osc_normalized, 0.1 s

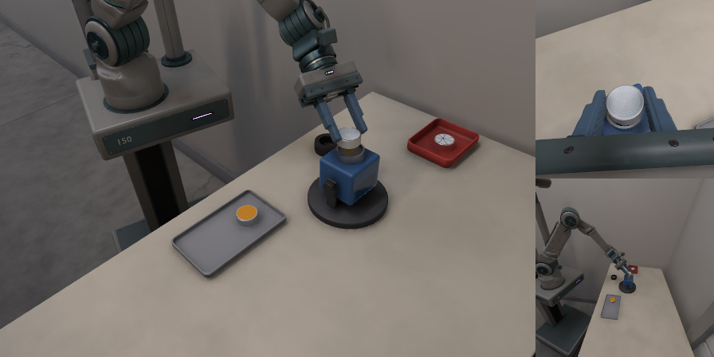R 578 290 170, 81 -4 -59, -5 -100 0, 42. Camera 1117 -96 637, -70 29 -66, 44 90 -7

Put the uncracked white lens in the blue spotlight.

[0.009, -0.002, -0.011, 0.000, 0.000, 0.000, 0.35]
